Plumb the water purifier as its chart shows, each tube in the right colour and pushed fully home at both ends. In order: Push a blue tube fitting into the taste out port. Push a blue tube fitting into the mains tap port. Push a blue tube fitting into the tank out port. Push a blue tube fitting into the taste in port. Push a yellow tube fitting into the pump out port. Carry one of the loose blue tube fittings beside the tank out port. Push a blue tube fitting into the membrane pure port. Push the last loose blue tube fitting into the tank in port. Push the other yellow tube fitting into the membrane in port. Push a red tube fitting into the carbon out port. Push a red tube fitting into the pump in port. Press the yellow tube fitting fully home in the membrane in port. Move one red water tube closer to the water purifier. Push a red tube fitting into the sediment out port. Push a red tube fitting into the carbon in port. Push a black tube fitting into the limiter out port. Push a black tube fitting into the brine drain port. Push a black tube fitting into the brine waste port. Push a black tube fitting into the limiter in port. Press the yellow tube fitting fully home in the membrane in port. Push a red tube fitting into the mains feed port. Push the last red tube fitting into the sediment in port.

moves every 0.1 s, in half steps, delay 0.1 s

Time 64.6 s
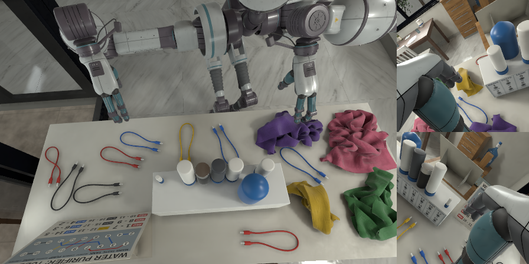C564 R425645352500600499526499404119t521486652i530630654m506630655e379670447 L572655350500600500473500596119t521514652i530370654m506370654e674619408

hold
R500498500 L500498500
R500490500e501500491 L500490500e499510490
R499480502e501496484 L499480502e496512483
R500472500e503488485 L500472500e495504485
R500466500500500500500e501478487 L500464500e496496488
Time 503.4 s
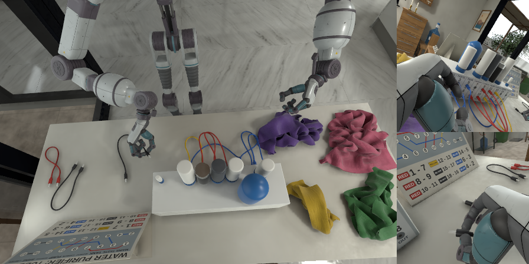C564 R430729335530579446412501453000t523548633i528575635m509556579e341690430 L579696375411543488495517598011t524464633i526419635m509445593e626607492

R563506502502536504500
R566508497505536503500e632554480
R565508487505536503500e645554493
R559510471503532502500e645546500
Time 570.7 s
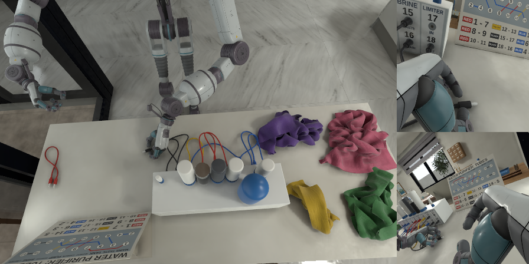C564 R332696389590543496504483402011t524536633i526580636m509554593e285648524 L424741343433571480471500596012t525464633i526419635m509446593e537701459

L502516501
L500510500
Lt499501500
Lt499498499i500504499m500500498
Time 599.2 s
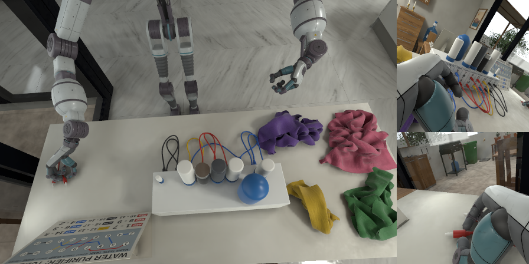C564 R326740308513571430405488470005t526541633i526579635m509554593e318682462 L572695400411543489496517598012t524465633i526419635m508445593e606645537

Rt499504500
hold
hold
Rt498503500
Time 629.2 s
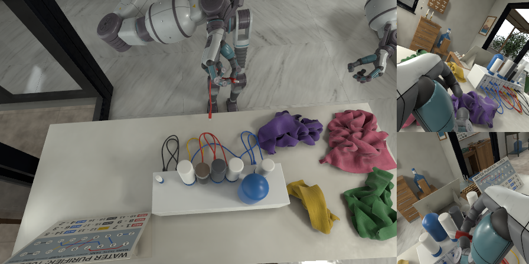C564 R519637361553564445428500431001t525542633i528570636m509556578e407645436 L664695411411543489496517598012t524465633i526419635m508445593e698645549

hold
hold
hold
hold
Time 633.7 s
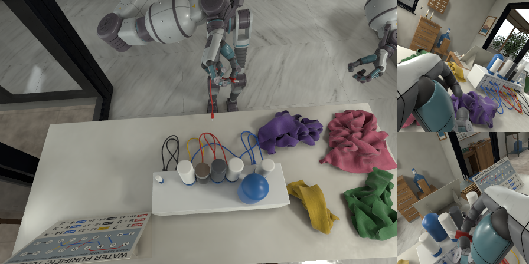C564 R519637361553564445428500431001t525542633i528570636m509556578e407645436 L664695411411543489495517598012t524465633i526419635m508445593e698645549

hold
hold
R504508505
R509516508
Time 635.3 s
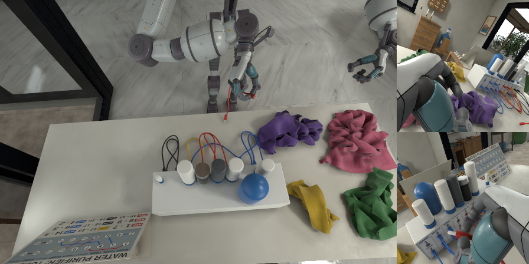C564 R543669365541573445420500440001t525542633i527570635m509556578e435664427 L664696411411543489496517599012t524465633i526419635m508445593e698645549

R555558440512524508500t503516492i503485491e605518470
R549552434510530506500t503518491i504483490e607512474
R543552433508532505500t504520490i504481488e608508477
R540556433511534505500t504522488i503480486e603494473
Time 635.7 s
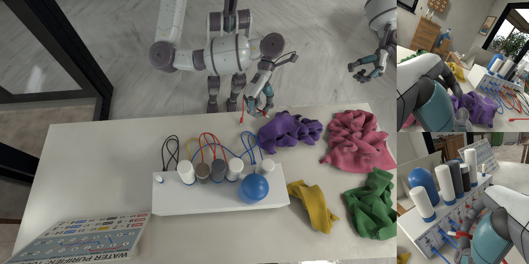C564 R555683350526580445409500458000t524542633i527569635m509556578e464668420 L664695411411543489496517598012t524465633i526419635m508445593e698645549

R533564438511532505500i504480487e585460460
R526566445511532505500e575452460
R515572462514528504500i504480487e568480482
R510576478516522501500e560508503
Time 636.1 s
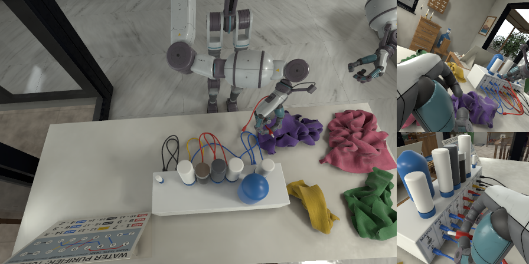C564 R561697338510585448402499481000t524542633i528569635m509556578e481662413 L664696411411543489496517599012t524465633i526419635m508445593e698645549

R504568483514516500500e547514509
R500562486510512499500e538514510
R499558487506508502500e530512509
R500546486504506500500e523508505
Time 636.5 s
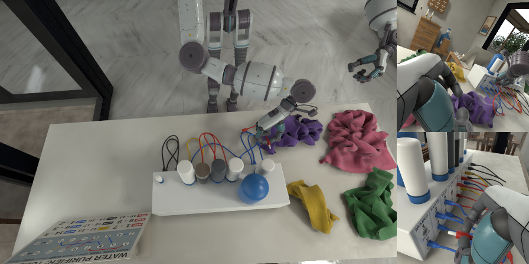C564 R562711335504589455400500492000t524542633i527569635m509556578e489664415 L664696411411543489496517599012t524465633i526419635m508445593e698645549

R501536487
R500528488
R500512493t504521489i504481488
R499504497t503517492i503485491m500500499
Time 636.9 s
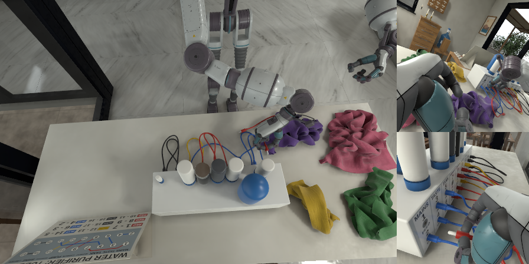C564 R562719332502590457400500495000t524542633i527569635m509556578e493665416 L664696411411543489495517598012t524465633i526419635m508445593e698645549

Rt503513494i503488493m500501498
Rt502510496i501491495
Ri500490495m500500501
hold
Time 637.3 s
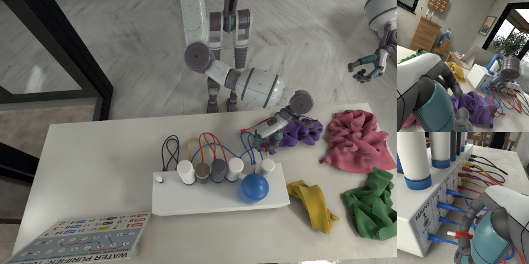C564 R562720331502590457400500494001t524542633i529569635m509557576e493665416 L664695411411543489495517598012t524465633i526419635m508445593e698645549

R500498500
R498498499
hold
hold
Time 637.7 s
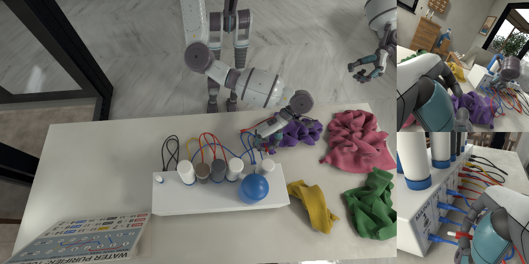C564 R562720331503590457400500494001t524542633i528570636m509556578e493665416 L664695411411543489495517598012t524465633i526419635m508445593e698645549

hold
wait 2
R500498488502504501500
R498498477503510499500
R501498469504514500500
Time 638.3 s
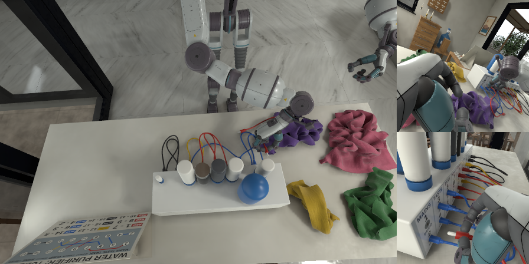C564 R561720330501590457400500496001t524542633i528570636m509556578e494665416 L664695411411543489496517598012t524465633i526419635m508445593e698645549

R501502465504516500500t503512494i501490494e546466487
R501500465503512499500t503514493i501487493e539456480
R500496467502506501500t504516492i502485491e526456481
R501500477t504519490i504484490e519468486
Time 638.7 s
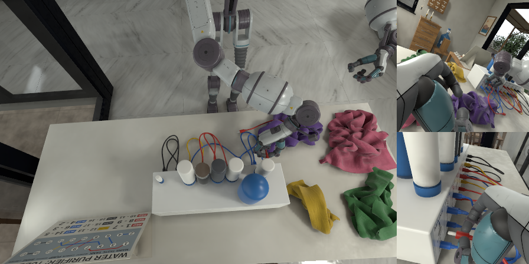C564 R561720322497591460400499506001t524542633i527569635m509556578e504656412 L664696411411543489496517598012t524465633i526419635m508445593e698645549

R499500483t504521489i504482489e509478489
R500498486498500499500t504522488i504480487e505482492
R500498488t504521489i504482488e506484494
Rt503517491i503485491m500500499e503490495
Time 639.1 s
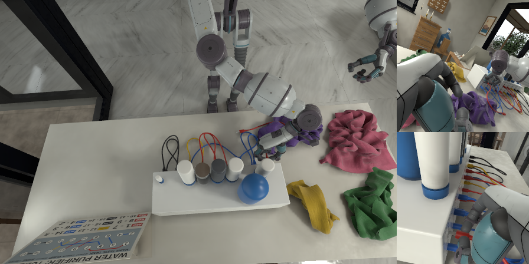C564 R561720319497591459400499507000t524542633i527569635m509556578e506653411 L664695411411543489496517598012t524465633i526419635m508445593e698645549

R499498497t503515493i502487493
Rt504517491i503485491
hold
Rm500500501
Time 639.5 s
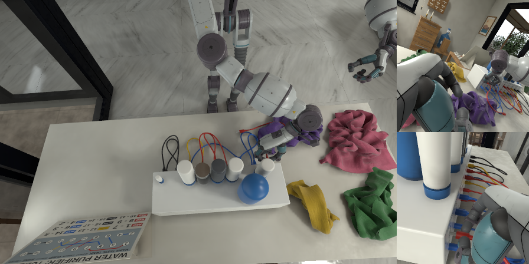C564 R561720318497591459400500506000t524542633i527569635m509556577e506652410 L664695411411543489495517598012t524465633i526419635m508445593e698645549

R498500499498500499500t505520489i504482489
R499500497487500501500t505522488i505480488
R499502494476502501500
R499500490477502502500
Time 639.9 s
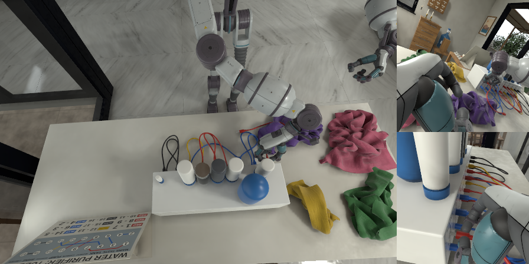C564 R561720318497589454400499506000t524542633i527569635m509556578e505652411 L664695411411543489495517598012t524465633i526419635m508445593e698645549

R499498487484502502500
R499498483493506500500
R499500483498508499500
R499496480498510499500
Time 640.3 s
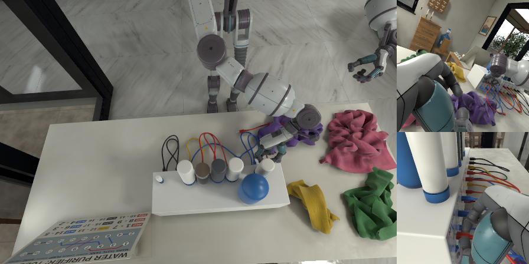C564 R561720316494584446401500510000t523543633i527570636m509556578e507653411 L664695412411543489496517598012t524465633i526419635m508445593e698645549

R498496477499510502500
R496498476499508502500t505522488i505479486
R496502476
R495504478
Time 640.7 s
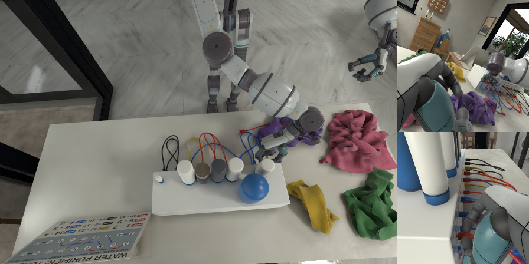C564 R562719315491584446401500515000t519543632i527570636m509556578e511653412 L664695412411543488495517598012t524465633i526419635m508445593e698645549

R493506481
R494504487
R496502488
hold
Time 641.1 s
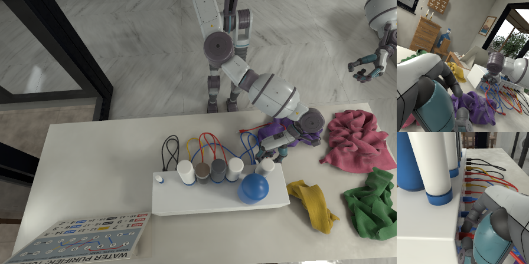C564 R562719313491584446401500515000t519543632i527570636m509556578e513652412 L664695412411543488495517598012t524465633i526419635m508445593e698645549

hold
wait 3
R499500494t506516493i503483490
R500500500500500500500t502506498i501494497
Rt499500500i499500500
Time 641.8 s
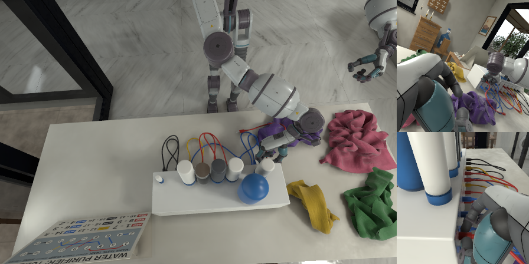C564 R561719314491583445401500515000t520543633i530570637m509556578e512652412 L664695411411543489496517598012t524465633i526419635m508445593e698645549

R499498497t499499499i498501500
R498492503500494500500t500499499i499501500
R495482511497486501500t501499500i500501500
R490470527494480501500t500497500i499503499e412506486
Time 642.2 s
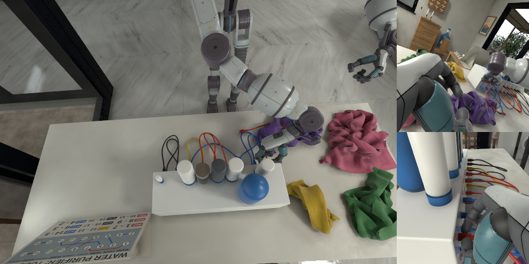C564 R561717315494583444400499510002t519542632i527572637m509556578e506653411 L664696411411543489495517598012t524465633i526419635m508445593e698645549

R485462542493474500500t502493500i499508499m500499505e390504486
R472462551491468499500t504492501i499509499m500499507e372504492
R459462557490464501500t504495501i499506500m500500507e361500498
R442470558490464501500t503499501i500502500m500500507e354494506
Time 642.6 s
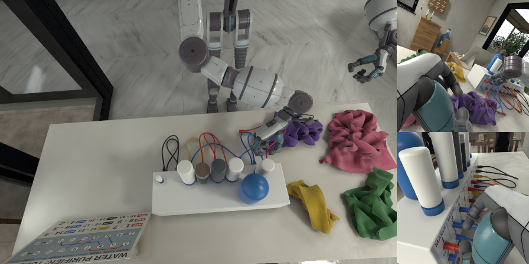C564 R558710323505579439400499491012t521535633i526580635m509555584e488654409 L664695411411543488495517598012t524465633i526419635m508445593e698645549

R427478558491466499500t502501500m500500507e348490514 L497500498
R416486553491468499500m500499506e350504534 L481500493501500498500
R411492550491470499500e354520553 L463504488502500494500
R408494548491472499500e357530570 L442506479503498492500
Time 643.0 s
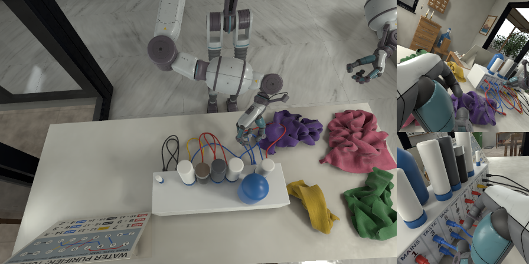C564 R541705336522574437407497465012t524535633i526581636m509554592e449655416 L660696410411545489496516599012t524465633i526419635m508445593e698644548

R407492545491472499500e359514571 L428506475504498491500
R407496545491472499500e360488569 L415508469505498489500
R405494544489472498500e364468572 L409508468504498486500
R405494544491472496500e367458578 L406510466504498486500
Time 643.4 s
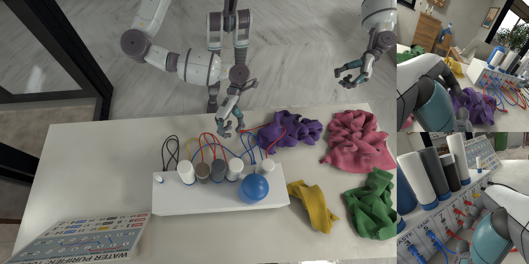C564 R524704345533571437414495449012t524535633i526581636m509554593e427655427 L646698405415551489496514599012t524465633i526419635m508445593e701641544

R410496544493472496500e376456582 L409510468504498486500
R429496537495478497500e404462572 L426506474503498488500e516468446
R447498528495484497500e433470557 L448504481503498492500e510478459
R460498522497486498500e448472547 L459506486502498494500e508480462
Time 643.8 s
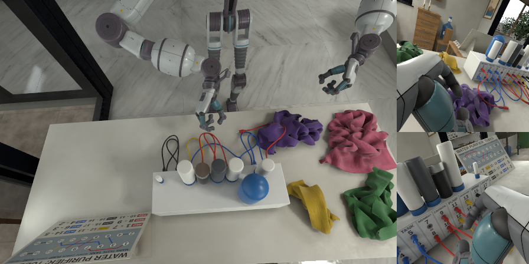C564 R506702354546566441425493434012t524535633i526581636m509554593e400646445 L627700398420559490496511599012t524465633i526419635m508445593e705632529

R461498520497486498500e452474545 L462506485502498494500e508476458
R466496516497490498500e461476539 L466502486502498494500e507480464
R475500510498494499500 L477502492
R485496505498496499500 L484500495
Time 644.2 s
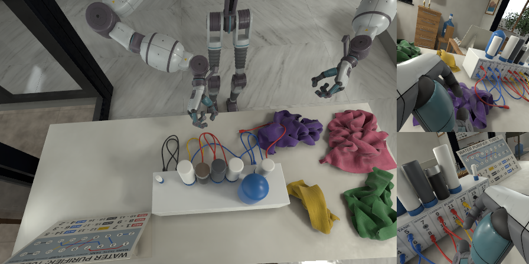C564 R500702358550565443430492429012t524535633i526581636m509554593e393642451 L621701395422562490495510599012t524465633i526419635m508445593e707629523

R490502505500496500500 L489504498501500498500
R491500506498496499500 L491500496
R490498505498496499500 L489500495501500498500
R487500506 L486502496501500498500e504484479
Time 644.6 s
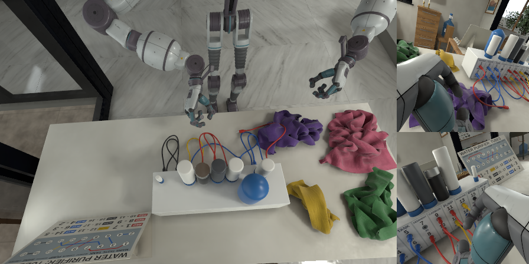C564 R498702359552564444432492427012t524535633i526581636m509554593e389640455 L618701395423563490495510599012t524465633i526419635m508445593e707628520

R488498504500496500500 L489500495
R490500505498496499500 L491500496501500498500
R490496505498496499500 L488500497
R488500507 L486500496499500497500
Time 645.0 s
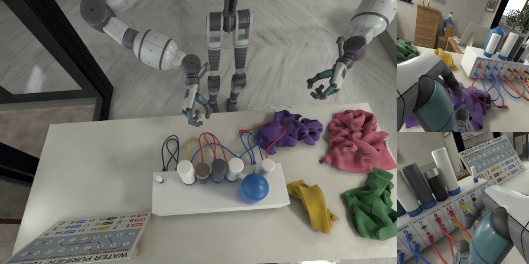C564 R496701360554564444434491426012t524535633i526581636m509554593e387639457 L616701394423564491496509599012t524465633i526419635m508445593e707626517

R490500505498496499500 L489502495
R490500505 L492500495501498498500
R488500504500496500500 L489504498
R488498504500496500500 L489498495501500498500
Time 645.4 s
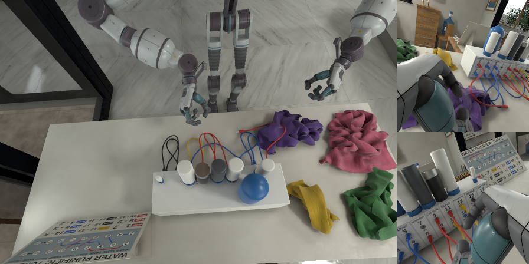C564 R493701361555563446436491424012t524535633i526581636m509554593e385637461 L613702393424565490495509599012t524465633i526419635m508445593e708621511

R488498504498496499500 L488502497
R490498505 L491502496499500497500
R488500507500498500500 L488502497
R488500507500496500500 L487500494501500498500
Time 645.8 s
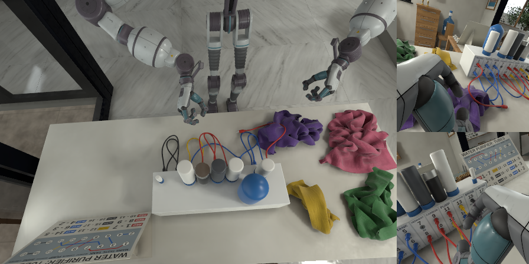C564 R491701362557563446437491423012t524535633i526581636m509554593e383635464 L611702392425566490495509599012t524465633i526419635m508445593e708618507

R488500507498496499500 L486502496502500497500
R487498506498496499500 L489502495
R487498506498496499500 L488502497
R487498506498496499500e491484511 L486502496501500498500
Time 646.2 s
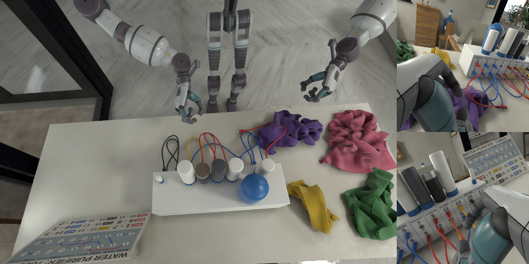C564 R488701364559562448439490421012t524535633i526581636m509554593e380633467 L608702391426567491495509599012t524465633i526419635m508445593e708614501

R488500507498496499500 L488504497502500497500
R487500506500496500500 L490500494
R487502506501496498500 L489502495
R487498506499496497500 L488504497501500498500
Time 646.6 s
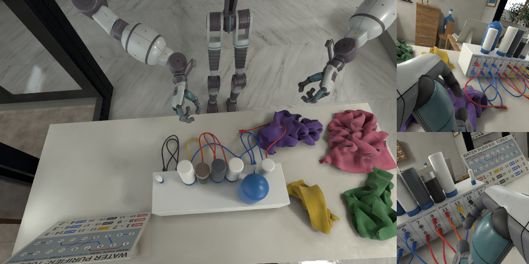C564 R486701365561561449442491419012t524535633i526581636m509554593e378631470 L605703390427568491495508600012t524465633i526419635m508445593e707611496

R488498507498496499500 L489502495
R488500507500496500500 L487500494501500498500
R487500506500496500500 L486502496502500497500
R487498506498496499500 L487500494
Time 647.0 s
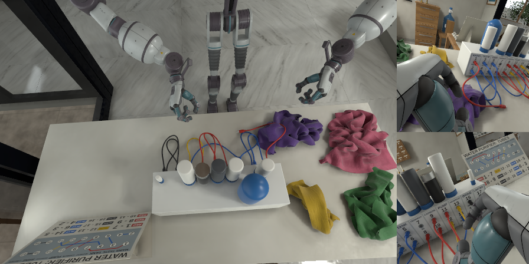C564 R483700367562561450444490418012t524535633i526581636m509554593e377629473 L603703389428569492495507600012t524465633i526419635m508445593e706608491

R477498509497492498500 L477504492500500496500e492492469
R449496524495484497500 L445506482503498492500e479486429
R429494533493480496500 L426508474504498491500e470482407
R443498525496484495500 L444506480504500491500e475486432
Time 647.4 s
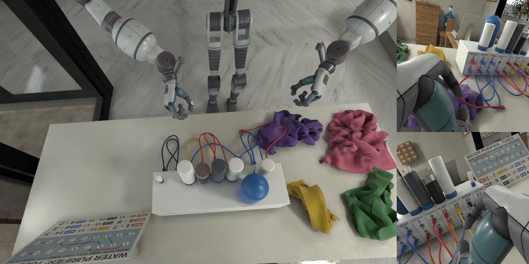C564 R476700370567558454450488414012t524535633i526581636m509554593e374625479 L595704386430571492495506600012t524465633i526419635m508445593e704607484

R471500512499490497500 L472504492e487492468
R490498508 L489500495e494496484
R493498507500496500500 L493502496501500498500e494498484
R491496506498496499500 L491500496
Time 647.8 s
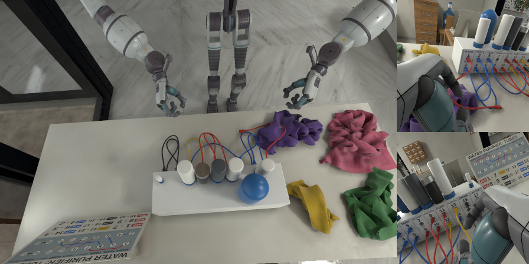C564 R470699374571557458456488411012t524535633i526581636m509554593e370620487 L589705384433574493495505600012t524465633i526419635m508445593e700605473

R485498505498496499500 L486500496499500497500
R484502506e495500518 L483502496
R487500506499496497500e497508524 L484500495
R491500506499496497500e497510524 L489502495501500498500
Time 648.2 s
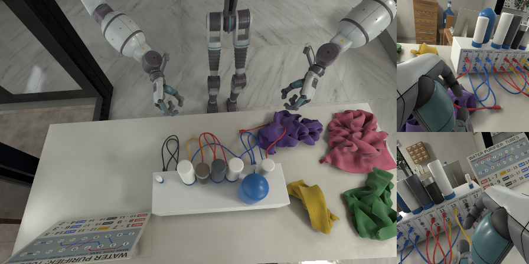C564 R467699375572556460459488410012t524535633i526581636m509554593e369620491 L586705383434575493495505600012t524465633i526419635m508445593e699605470

R490498505498496499500e498512525 L491502496e493500486
R487500506e497512527 L489502495501500498500e493504488
R487500506498496499500e497512527 L486502496e493504488
R490498505499496497500e498514525 L486500496499500497500e493500486
